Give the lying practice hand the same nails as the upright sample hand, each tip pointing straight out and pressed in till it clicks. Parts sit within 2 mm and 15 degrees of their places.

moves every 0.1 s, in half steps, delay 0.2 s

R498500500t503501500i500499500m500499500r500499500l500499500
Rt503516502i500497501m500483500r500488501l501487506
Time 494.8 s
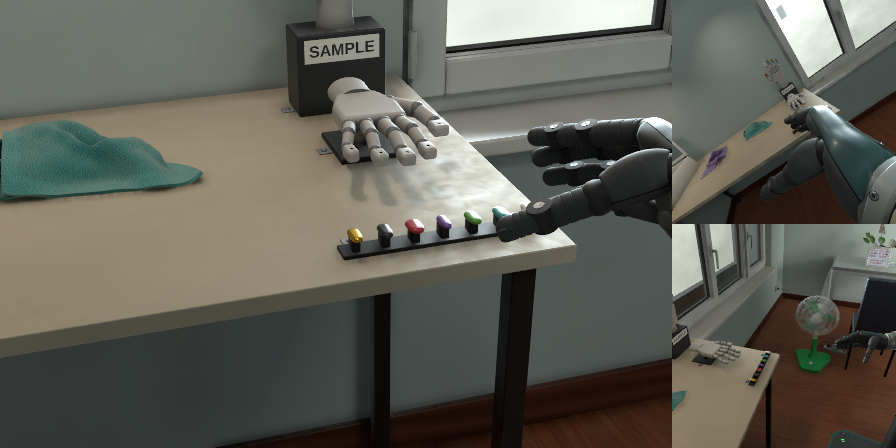C527 R533569405411529534534492594096t515488623i521606624m504606625r487607622l472604602e644545344

Rt502530501i500483503m500474500r500474503l498483507
Rt500530500i501474504m499480502r498474502l495477507
Ri501474502m499479499r498474499l497476504
Rt500508500i500474499m500480498r500475495l501477501
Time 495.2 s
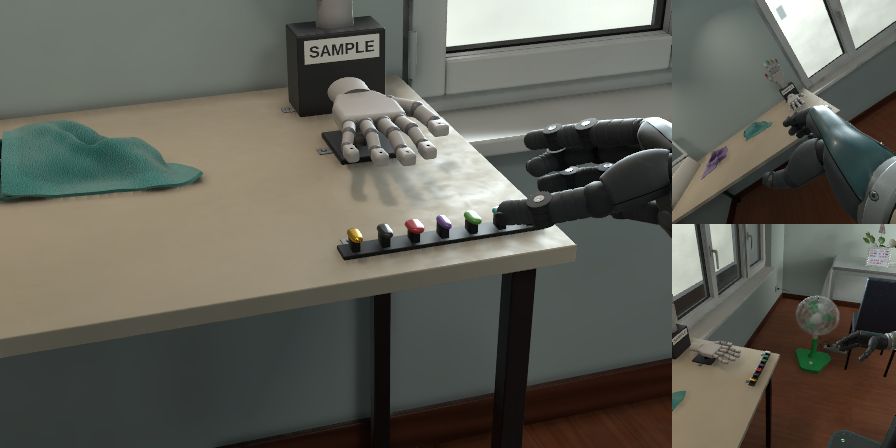C527 R533569405411529535534492594066t518509625i521595627m504586626r487588624l471590609e644545344

Ri499479497m501479496r502476493l506479498
Rm501481495r503478491l507480496
Rm501482494r503479488l508481493
Rr503481486l507482491
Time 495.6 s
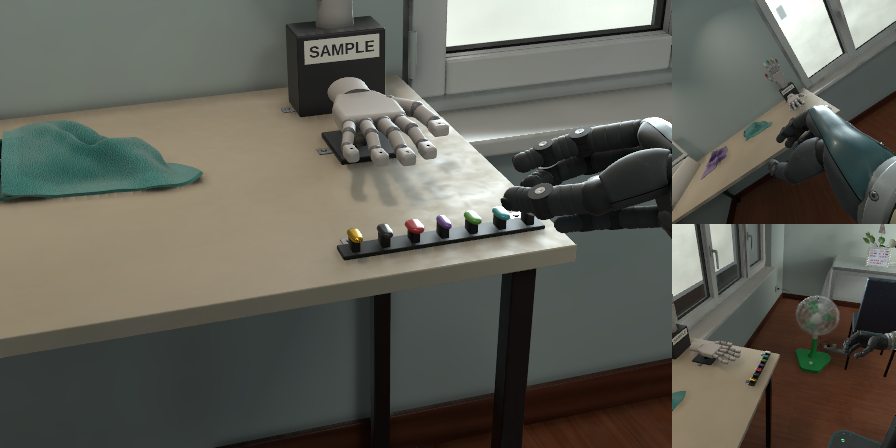C527 R533569405411529534534492594026t518522625i521563626m504562624r487557618l472561610e644545344

Rm500493497r502483485l507483489
Rr502485483l505487489
Rr501491486l504491490
Rr501496489l503495492
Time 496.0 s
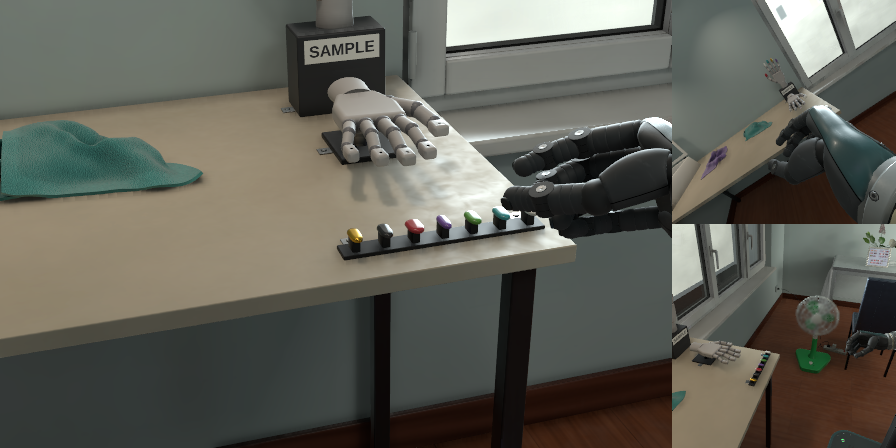C527 R533569405411529534534492594016t518522625i521560625m504547618r491532601l480537599e644545344

Rr500499491l503497493
Rr500500492l503498493
R496502502r500501493l503499493
Rr500502493l502499493
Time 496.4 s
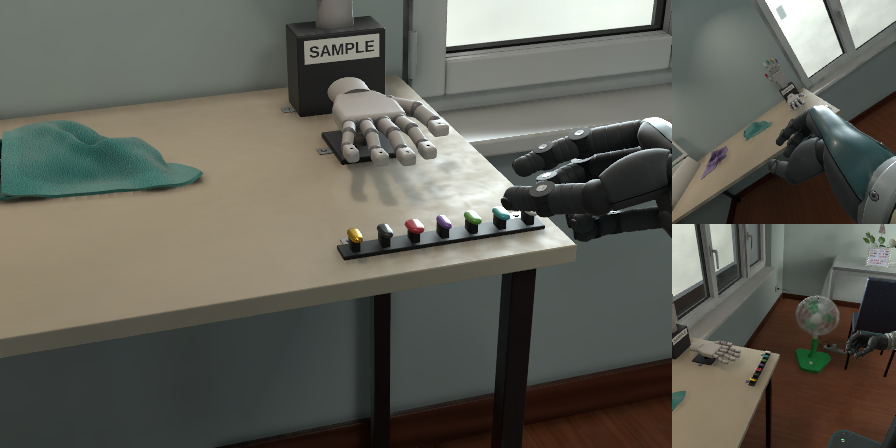C527 R533569405411529534534492594016t518522625i521560625m504546618r492526586l482530588e644545344

Rr499502493l502500493
Rr499503494l502500493
Rr499503494l502501493
Rr499504494l502501493 B501500501
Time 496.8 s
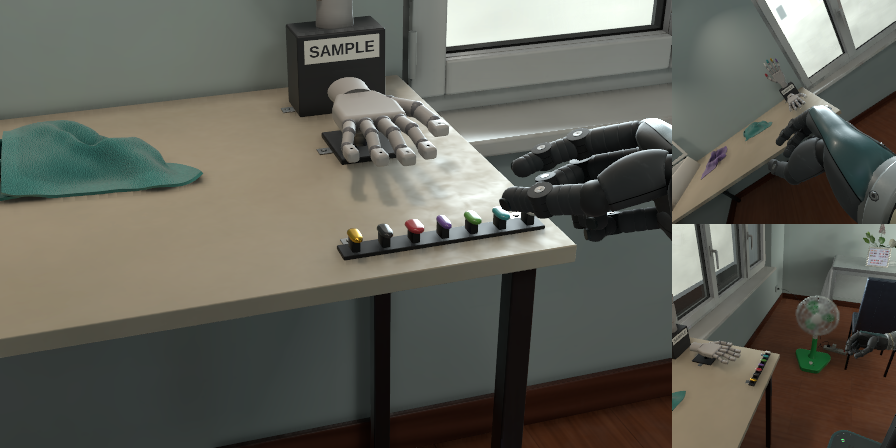C527 R533569405411529535534492594016t518522625i521560625m504546618r492528576l482529579e644545344

Rr499504495l501501493 B510502508
R496500502l501502494 B523505519
Rr500501499l501502494 B533507527
Rl501502494 B532506526
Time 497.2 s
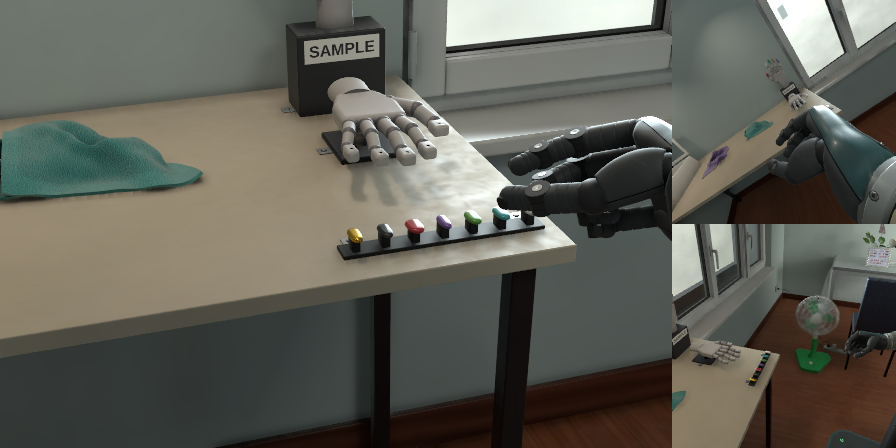C527 R532569406410529533532492594016t518522625i521560625m504546618r491532568l481530571e644545346

Rl500503494 B522504517
Rl500503495
Rl500502496
hold
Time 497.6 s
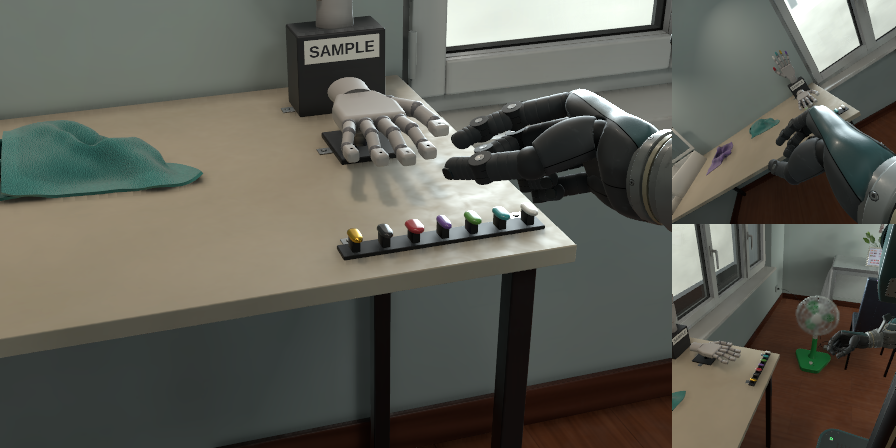C527 R524570419408529527526493596016t518522625i521560625m504546618r491533567l481533563e640545364

hold
hold
hold
hold
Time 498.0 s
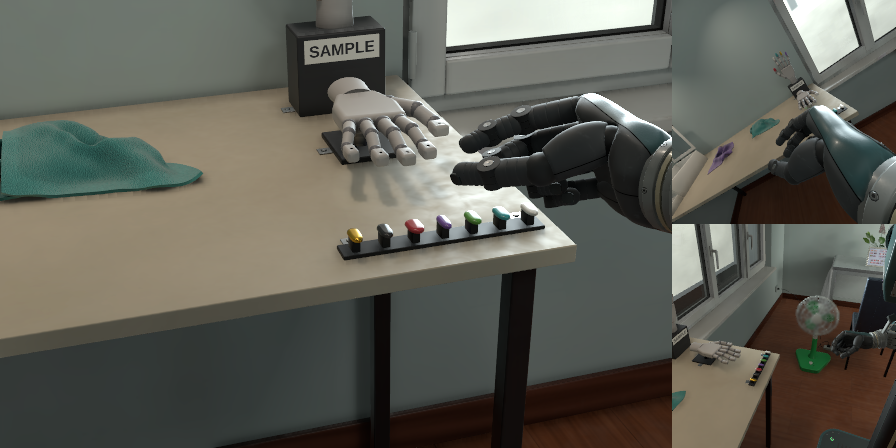C527 R525569415408529528526492596016t518522625i521560625m504546618r491533567l480534561e641545364

hold
hold
R498502500
R498510502e502508500
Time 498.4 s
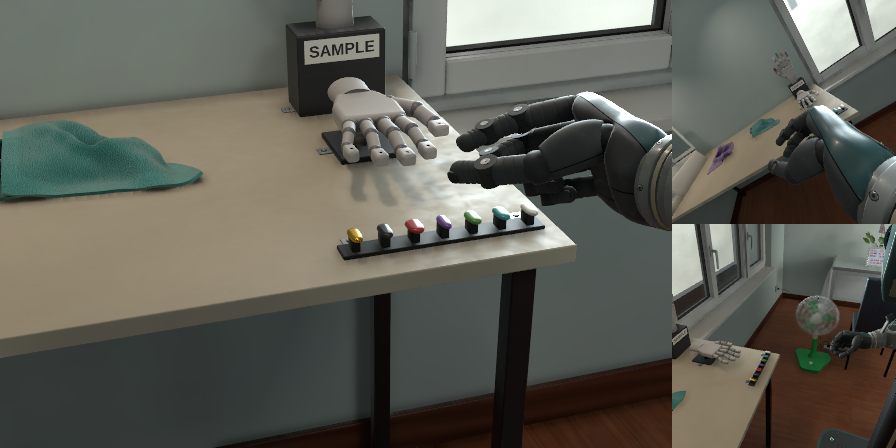C527 R525569416408529527526492596016t518522625i521560625m504546618r491533567l480534561e641545364

R498520502e502520500
R498530500e502530500
R498538500e502538502
R498546500e500542502
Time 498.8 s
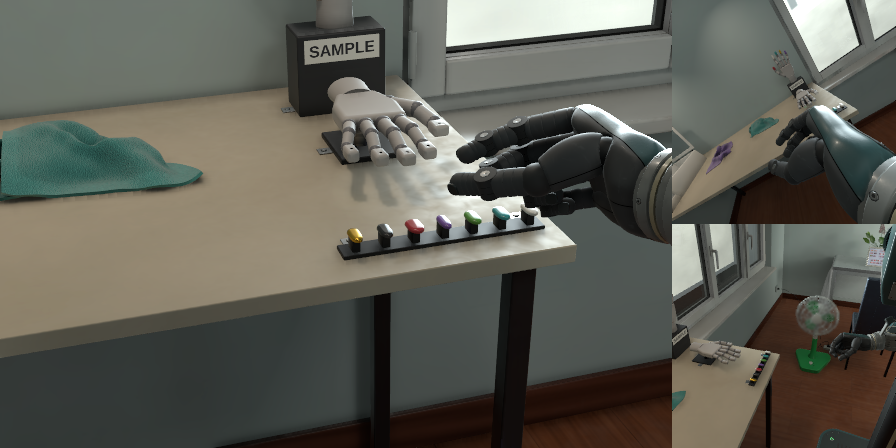C527 R525572416408529528526492596016t518522625i521560625m504546618r491533567l480534561e641547364

R496554502e500544504
R496550502e500542504
R498542500e502540502
R498540500e502540500
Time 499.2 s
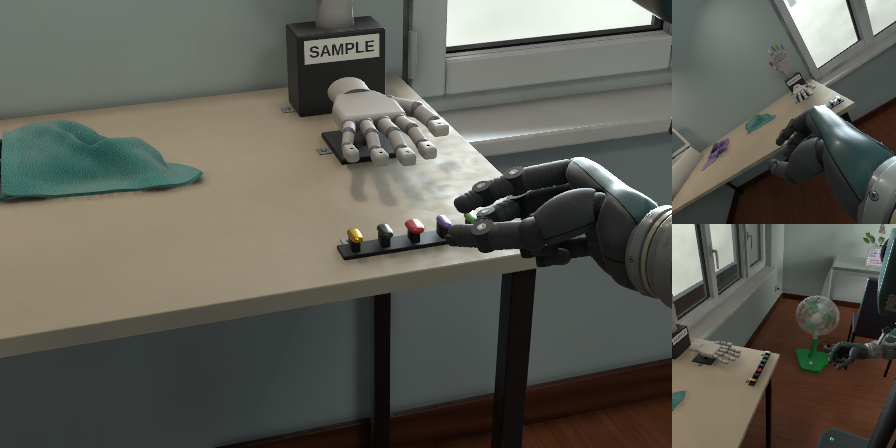C527 R525583416408529528526492596016t518522625i521560625m504546618r491533567l480534561e640556364

R498542500e502540500
R498540502e502540500
R498542502e502540500
R498540500e502540500
